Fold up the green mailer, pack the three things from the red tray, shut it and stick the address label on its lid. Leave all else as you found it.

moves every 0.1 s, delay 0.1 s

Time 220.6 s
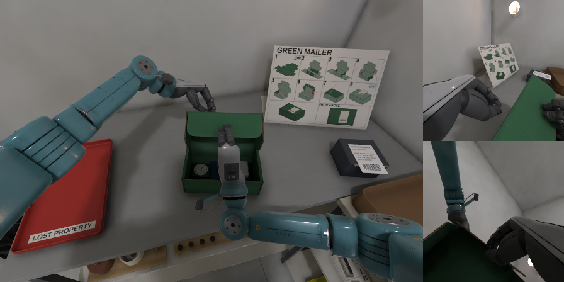C547 R507596345496513599501401513011t516535624i521560625m507562626e577594276 L499597369554574461442500419000t515457624i521447625m504450625e430561303 E500548

R499510500489500500500t500483499i499523498m498518497 L499501494
R500509500489500501500t499487500i500522498m497517497
R500509500489500501500i500516499m497511498
R500508501489500500500i501502500m497504499
R501508501489500500500i501492502m498498500 Lm500501500
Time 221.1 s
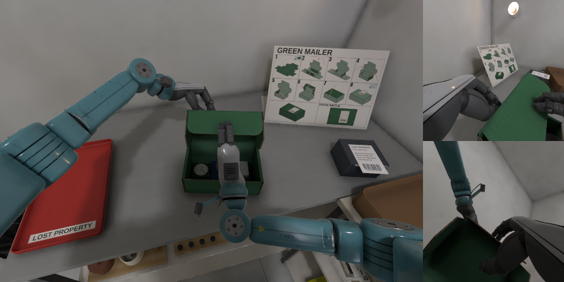C547 R507601344496531595502405531061t515515624i520591623m504590623e578595274 L498597367555574461442500419000t515456623i521447625m504450625e426564302 E500548

R501508502489500501500i500490502m498495501
R501508502489500501500i500490502m499493502
R501507502489500501500i500491501m500491502e503498503 Lt500499499i500502499
R501506503489500500500i500493500m501490501
R500504503489500500500m501491501 L500500500
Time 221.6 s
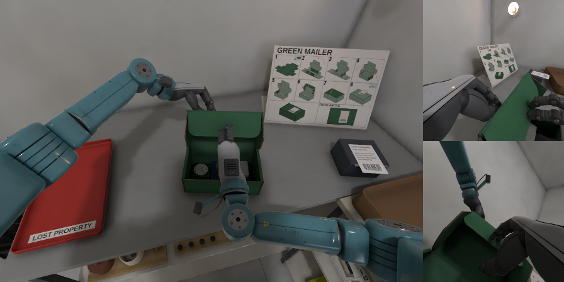C547 R507605345495549587503413549053t515514624i521579626m502586625e580595273 L498597367555574461442500419000t515457623i522447625m504450625e426563302 E500548

R500503495489500501500i500501499m501492500 L500500494501500502500t500499500
R500503487489500501500i500503500 L500501488502500504500
R499503484489500501500i500503500 L500501485503500504500t501493498i499506498m500503498
R499503484489500501500m501499500 L500501485503500504500t502481491i498514494m500507496
R499504485490500500500m501500501 L500502486503500504500t505470483i498522489m501511493
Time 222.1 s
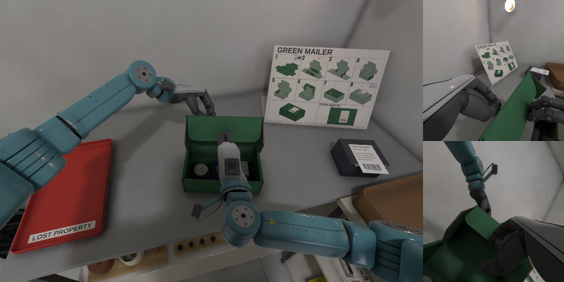C547 R507607339494565576504425566049t515514624i521580626m504576625e581595272 L498598362551578464442500419000t514455623i521447625m504451625e421565300 E500548

R500505486491500500500m500502501e500500499 L500503486502500504500t504477488i499517492m501508496
R499506487491500501500m500503500 L500504486502501504500t503487493i500512495m501505497
R499506487490500500500 L500505487502501504500t503496497i503507497m501502499
R499507488491500500500 L500505487503500503500t502503500i504503500m501500500e489499496
R500508489492500501500 L501505487503500503500t500506501i500500501m501499501e489498497
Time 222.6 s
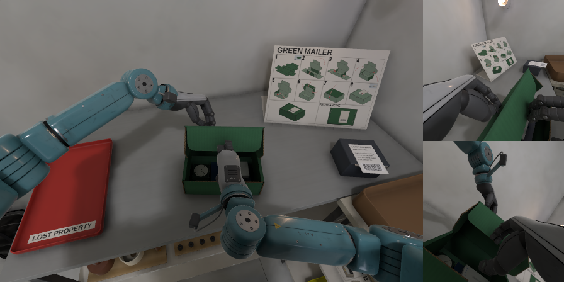C547 R506610331494578563505437578050t515514624i521580625m504579625e581596270 L498600355544584468442500419000t514452621i522447625m503451624e414566298 E500548

R500509490492500501500 L500506488503500504500
R500509491492500500500 L500507488502500504500t500499499i500504498m500501499
R499509492493500500500 L500507489502500503500t500496498i500506497m500502499
R499510493493500500500 L500507489502500503500t502484492i499514493m500507496
R499511493493500500500 L500508490502500504500t502481490i498515492m501510495
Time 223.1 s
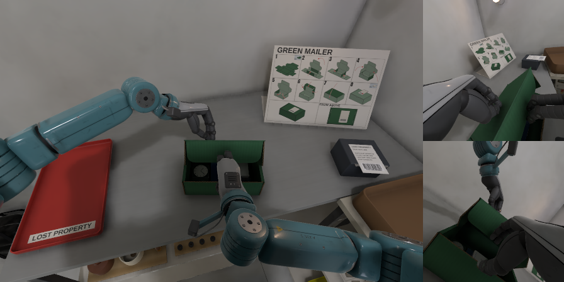C547 R506615325493585552505449586050t515514624i521580625m504579625e581598268 L498603349539588472442500419000t515453620i523448625m504451625e409566296 E500548

R500511494494500500500m500501501 L500509490502500504500t502486494i497511495m501509497
R500512495494500501500m500502501 L500511489503500504500t501496499i496502499m502506498
R499511495494500501500m500503501 L500513488503501505500t501506504i498496502m501502500
R499510495494500500500m500505501 L500515488503501505500t501509505i499496502m501500500
R500507495494500500500m500505500e500499501 L500514489502500505500t501509505m501498500
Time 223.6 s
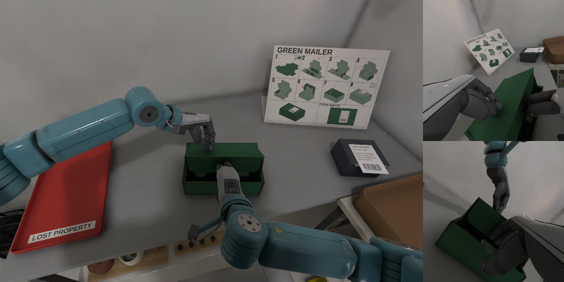C547 R506622321492591541506459591049t515514624i521580625m504577625e580599266 L497608344532592478441501419000t514443616i522453623m503454624e407567294 E500548

R504497493494500500500m500505500e503497503 L500510493t502508505i499499501
R509486492493500499500m500505500 L500508495500500502500t501513506i500497502m501498501
R511486493491501497500 L500508495501500502500t500513505i500497502m500498501
R510491495492502495500m500505500 L500510493502500503500
R509495498493502494500 L500515493t499513504i501498501
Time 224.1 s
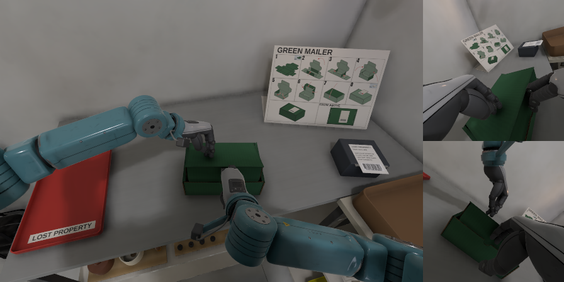C547 R509619316495596528506472596050t515514624i521580625m504579625e581599267 L497612341527594481442500419000t514443617i522450625m504452624e407568294 E500548

R509498499493502495500 L500517494500500501500t499513504i501497501
R506498501496501497500 L500518495t498513504i501497501
Rm500499500 L500515497t498513504i501496501
Rm500497500 L500515497m499497502
L500516498t497512503i502495501
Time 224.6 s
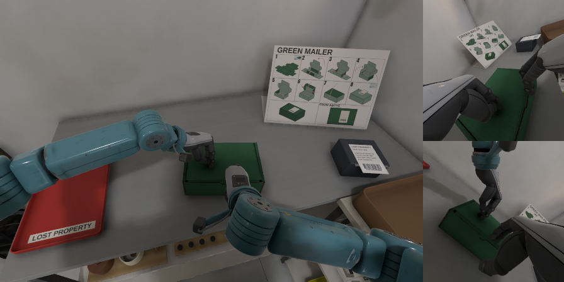C547 R512618315501598521506479598052t515514624i521580625m504582625e580598269 L497620338525595482441500419000t514445616i523452624m504454623e407572292 E500548

L500511500t497512503i502494502
hold
Lt496512504i503493503
Lt496512504
R502499502499500500500t500503500i500497500m500497500 L498504499m499494504
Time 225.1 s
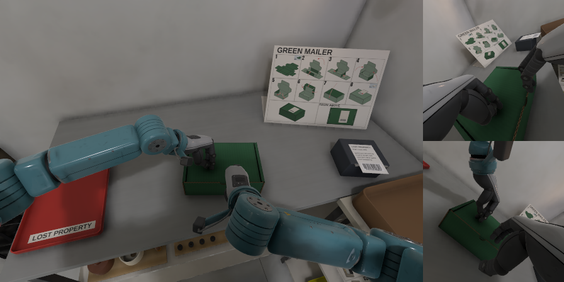C547 R512618315501598521506479598051t515514624i521580625m504580625e580598269 L498622338525595482441501419000t514447615i524451625m504456622e407573291 E500548

R513492513497499500500t500508500i500492500m500491500 L498495499
R526484525495498500500t500508500i500491500m500491500 L498486500501501500500
R533481529494497500500t501509499i500494499m500497499e529478511 L495484506507508498500i499500500
R536481527495497500500t500501500i500498500m500498500e531477508 L491488510513515497500t496505502i498501499
R538483523497498500500t500503500i500497500m500496500e532479502 L488492512515518496500t495515503i498502500m500496502
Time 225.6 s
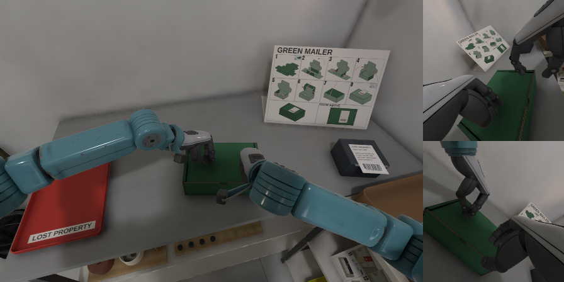C547 R524612325500599514503486599033t515523624i521571625m504572625e588592272 L496617339525596487435507424000t514453616i525446627m503453625e405571291 E500548

R541484519498499500500t500502500e533480496 L487493512515519496500
R543485515t500507499i500495499m500498499e534480490 L487494512516519496500i499501500m500497501
R544486512501500500500t502520495i499487497m500494498e534479485 L488494512516519495500t500505502i498502500
R545488511t500501500i500499500m500499500e534479482 L487494512516520495500t502503502
R545488510501500500500t501507498i500495499m500496499e532478481 L488494512515518496500t502501503
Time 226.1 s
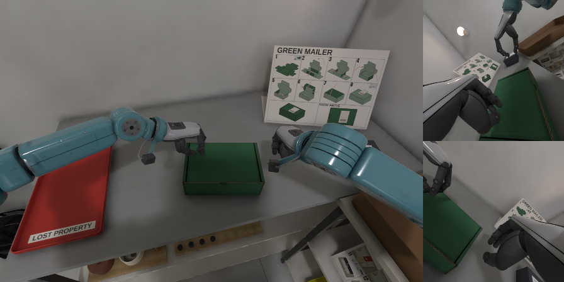C547 R547604333500599512501488599013t516535622i521561624m504566624e606581269 L489614347532595505415531457004t510468620i523448626m503449626e400569289 E500548

R545488511501500500500t499490502i501507501m500502501e530476481 L493497507510511498500t502499502
R541488510502500500500t499493502i500505501
R526492506 Lt502498501m501500499
Lt502498501i500499500
hold
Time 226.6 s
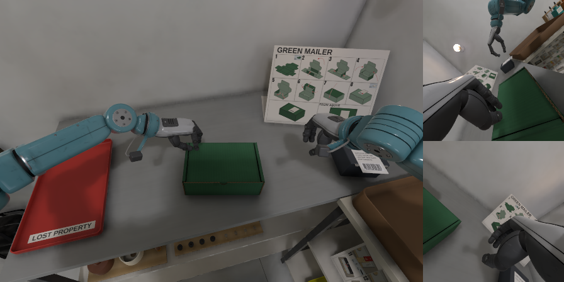C547 R566598337500599514501486599026t515527624i521567625m504567625e620570259 L487612349536593511411537472002t513467623i522451625m504449625e399571288 E500548

L500500501500501500500t501498501
Lt501498501
Lt501497501i500496501
Lt501496500
R499501499499499500500 Lt501495500
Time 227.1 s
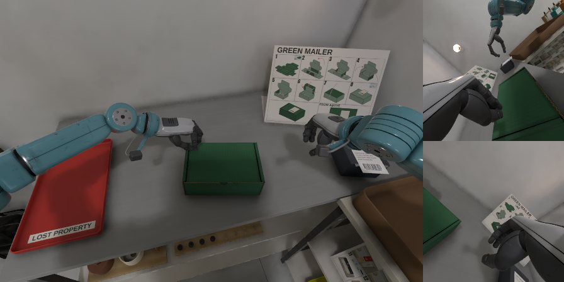C547 R566598337500599514501486599026t515526625i521568625m504567625e620570259 L487612350536593511411537473000t514465624i521454624m504449625e400571288 E500548

R497505497498496500500 Lt501494500
R494509494497491500500e504495497 Lt501494500
R492513490496486501500e507491494 Lt501496500
R490515486495483502500e509488492 Lt501495499i500499500m500501500
R488518482494480504500e510486491
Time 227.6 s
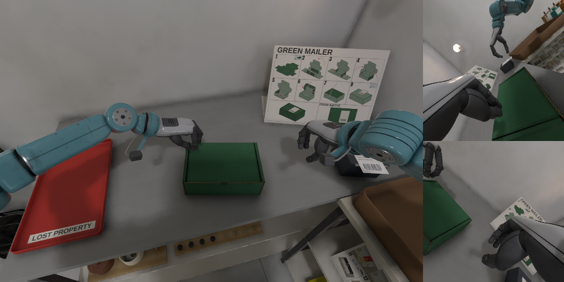C547 R562603334497600509485491599026t515526625i521568625m504567625e621568258 L487612350536593511411537473000t514462625i521452625m504449625e400571288 E500548

R488517480495479507500e511484488
R490515478496480510500e512482486 Lt501496499
R493512478498482512500e513480484
R498507481500485514500e513478483
R504502486503491516500e512476481
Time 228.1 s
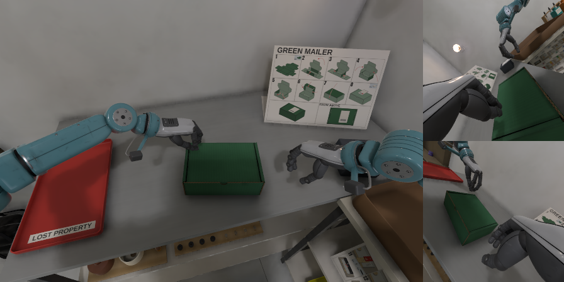C547 R556611322480598499452492588026t515526625i521568625m504567625e627559251 L487612350536593511411537473000t514461625i521452625m504450625e400571288 E500548

R513498493507498516500e511476478 Lt500497498
R523495501510505514500e509476479
R534494508513511510500e508476478
R546493513514516506500e506476479 Lt501495498m500501499
R556493513514521502500 Li500499500
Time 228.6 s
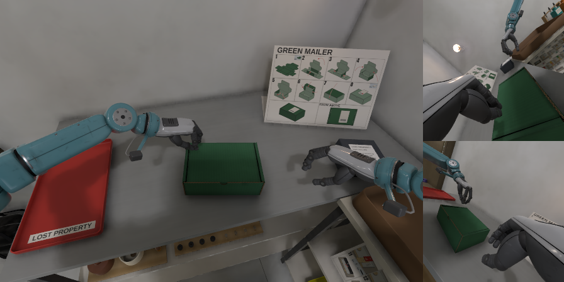C547 R568608322459590518462466586026t515526625i521568625m504567625e633546240 L487612350536593511411537473000t514462624i521452625m504450625e400571288 E500548

R565494512514524497500
R570496508512525493500
R571497502510524490500e501484483
R566497497508522490500e500487484 Li501499500
R556497494505519490500e500489486
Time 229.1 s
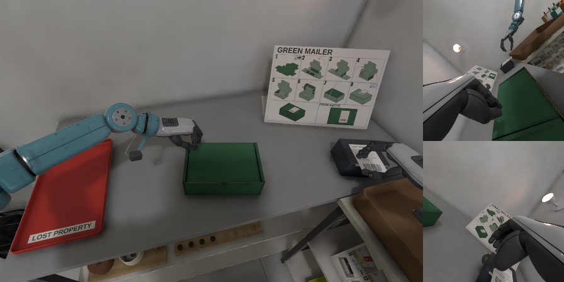C547 R604605327483584551495448585026t515526625i521568625m504567625e634534230 L487612349536593511411537473000t514461624i521452625m504451624e400571288 E500548

R544498492503515491500
R530498494502511494500
R515500496501506497500
R505499499 Lt501496499
R500500500
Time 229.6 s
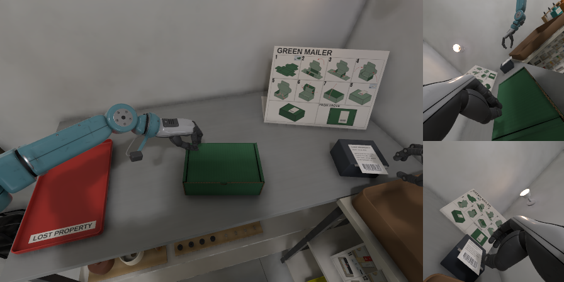C547 R623605324504583556507444583026t515526625i521568625m504567625e634531226 L487613350536593511411537473000t514461624i522452625m504451624e400571288 E500548

Li500498500
hold
R500506502
R500521507
R500533512
R500538514
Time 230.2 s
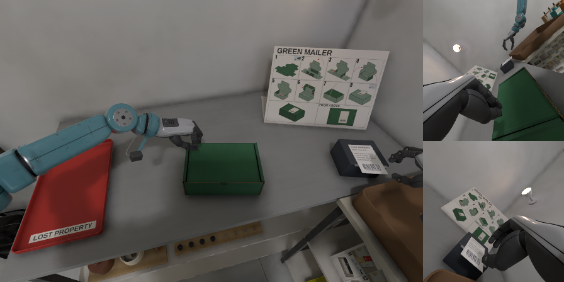C547 R623611326504583556507444582026t515526625i521568625m504567625e634534228 L487613350536593511411537473000t514461624i521452625m504451624e400571288 E500548

R501534513
R501523512
R501514513
R501508515
R501505514
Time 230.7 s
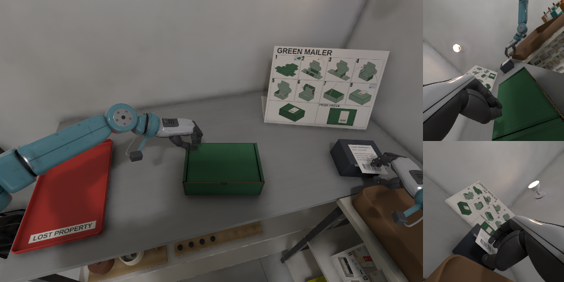C547 R623625334504583556507444583026t515526625i521568625m504567625e633547238 L487613350536593511411537473000t514461624i521452625m504451624e400571288 E500548

Lt500496498
hold
R500499500
hold
Rt501513500i501492500m500491501
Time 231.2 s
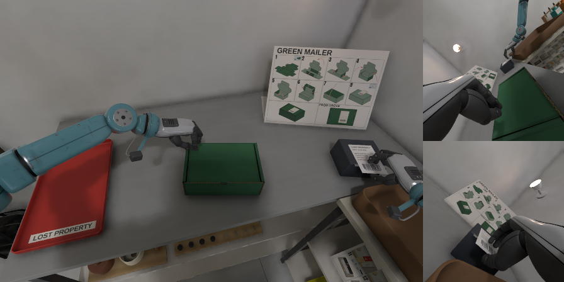C547 R624625337504583556507444583026t515526625i521568625m504567625e632549240 L487613350536593511411537473000t513461623i521453625m504451624e400571288 E500548

Rt502517499i501491500m500489499
Ri500490499m500488497
Rt502511498i499488498m500486495
Rt502513496i499488497m500485494
Rt502515494i499487496m501485493
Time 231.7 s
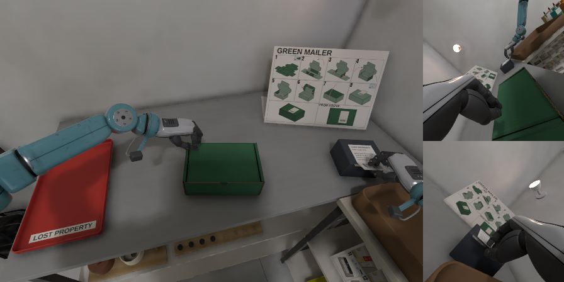C547 R624624337504582557506443582003t516539625i521557625m504558625e632549240 L487613350536593511411537473000t513461623i521453625m504451624e400571288 E500548

Rt502515494i499484494m501484491
Rt501515493i498483492
Rt501516493i498483492
Rt502518493i499483492
hold
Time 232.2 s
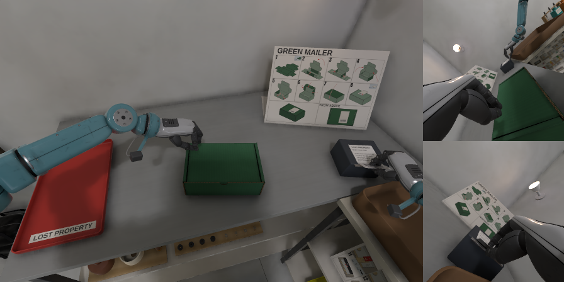C547 R624623337505582557506442581000t515542623i519553624m501555624e633549240 L487613350536593511411537473000t513461623i521453625m504451624e400571288 E500548

hold
hold
R500504498
R500500500
R500495502
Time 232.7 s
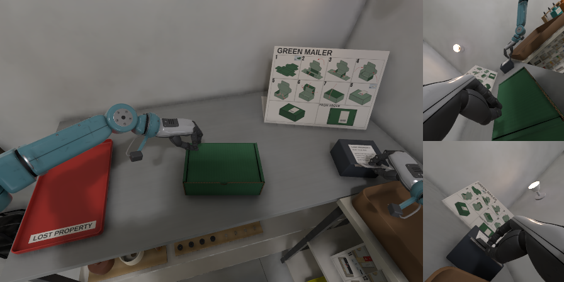C547 R624623338505582557506443582000t516542624i522552624m501554623e632549240 L487613350536593511411537473000t513461623i521453625m504451624e400571288 E500548

R500490503
R500484505t498504499i498497498
R500480508t498506498
R500479509t499509496i498499498m503491494
R501478509t500514494i498498497
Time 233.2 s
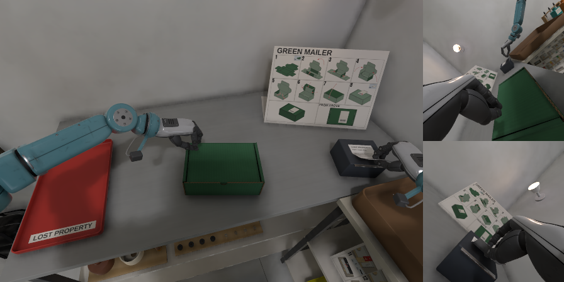C547 R624616341504583556507444583000t515539625i520550623m503548620e633546239 L487613350536593511411537473000t513461623i521452625m504451624e400571288 E500548

R501477509t501517493i499496497
R500477508t501519492i501493497
R500478505
R499477502
R487474499504500501500t498504499i501496500
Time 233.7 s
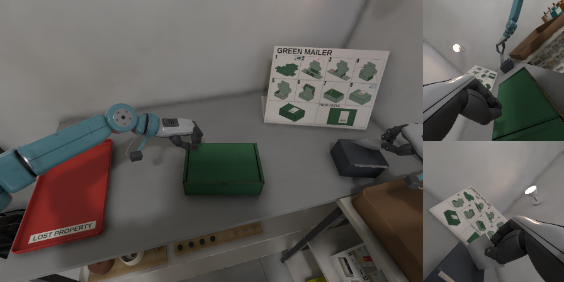C547 R624604344504583556507444583000t517540624i520553623m504547620e633542237 L487613350536593511411537473000t513461623i521452625m504451624e400571288 E500548

R474472498508500501500t498506499i500493499
R461482497511499502500t498509498i500492499
R452494497514499503500t498514496i499491497
R447501497516498503500t499518493i499490496
R446503496516498503500t499522491i499491495
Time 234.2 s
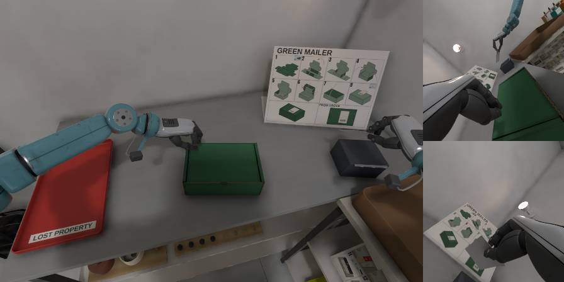C547 R605594344501571570508430571000t516538625i521550624m505546619e634541236 L487613350536593511411537473000t513461623i521452625m504451624e400571288 E500548

R446502496516498504500
R447502496515499504500
R447503497513499503500t497506498i499500499e486535527
R447504497511499502500t497509496i499499498
R447504498509499501500t498513494
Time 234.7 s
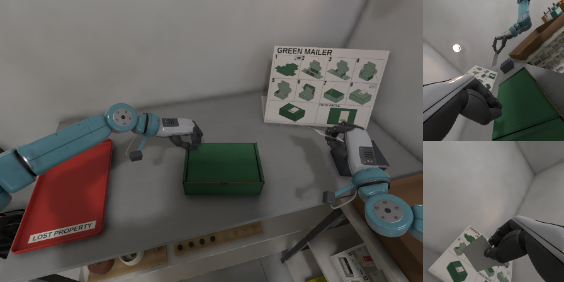C547 R576594342496549587511414549000t516539625i521551623m505547619e629557248 L487612350536593511411537473000t513461623i521452625m504451624e400571288 E500548

R447506497506499501500t498516492i499495497
R447507497t499519491i500493497
R447507497501500500500t499522490i500491497e468531524
R447507498
R447507498
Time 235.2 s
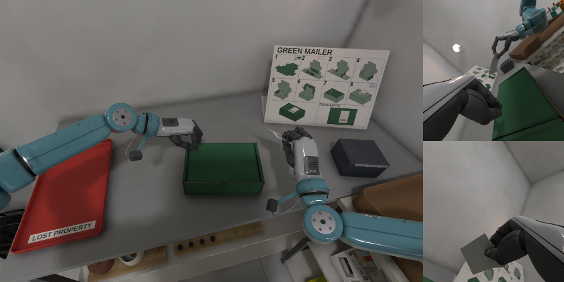C547 R547597341495542591512410542000t516540623i521552623m505547619e614577261 L487612350536593511411537473000t513461623i521452625m504451624e400571288 E500548

R447507497
R447506497e457524517
R447507497e455520515
R451507497e457517511
R470504498
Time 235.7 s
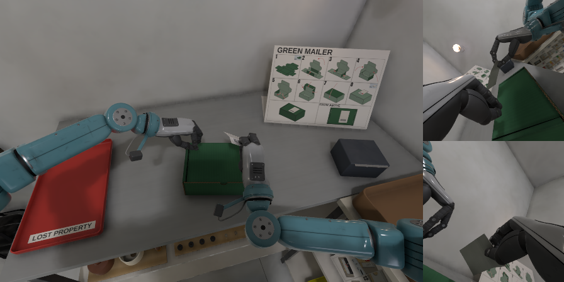C547 R518601340495542591512410543000t516540623i521551623m505547619e592591271 L487612350536593511411537473000t513461623i521452625m504451624e400571288 E500548

R490501499
hold
hold
R499501500500498494500 L502500500
R499502500501497487500 L505500501
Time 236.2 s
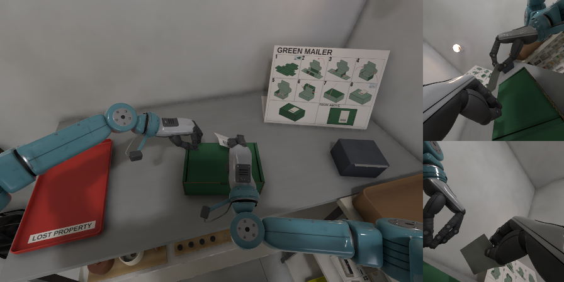C547 R513601340495542590510410543000t516540623i521551623m505547619e585593273 L487612350536593511411537473000t513461623i521452625m504451624e400571288 E500548

R500503500501498484500 L507500501500499500500
R500503500500498484500 L507501501t501496499
R499503500500497484500 L507500501
R499503500501497485500 L507500501
R500506501500499491500e502496504 L507501501
